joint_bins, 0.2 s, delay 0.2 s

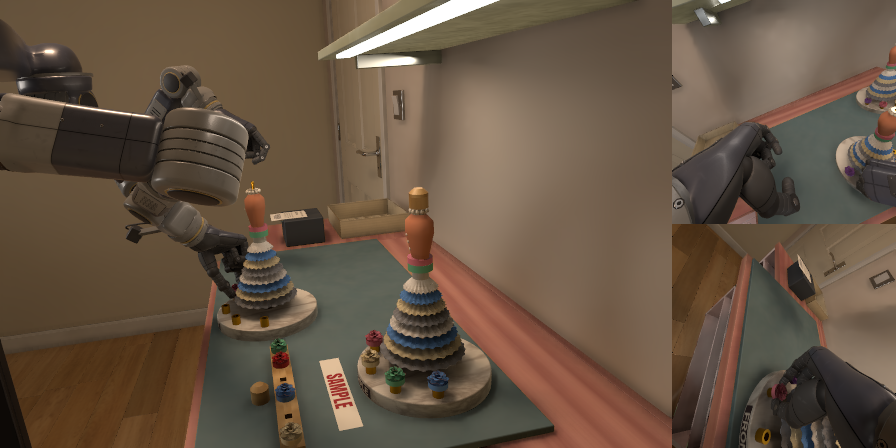R joints 8 76 -116 110 22 -67 61, 367 64 897, 29 -18 -94, 53 85 0, 11, tips 15 29 124, 15 64 125, 7 45 63, -11 43 56, -22 42 51. L joints 75 57 -55 125 70 -93 38, 409 235 1101, 0 -34 -94, -100 0 0, 22, tips 17 -21 107, 17 -72 108, 6 -44 74, -10 -40 66, -21 -39 60. Torso joints 629. Base. Camera 422 -805 1245, 16 95 -27, 98 -19 -7

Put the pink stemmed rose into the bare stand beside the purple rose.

128 128 128 128 128 127 129 45 128 126 128 128 131 128 128 128 128 128 128 128 128 128 128 128 128 128 128 128 128 128 58 128 128 128 128 128 128 128 128 128 128 128 128 128 128 128 128 128 128 128
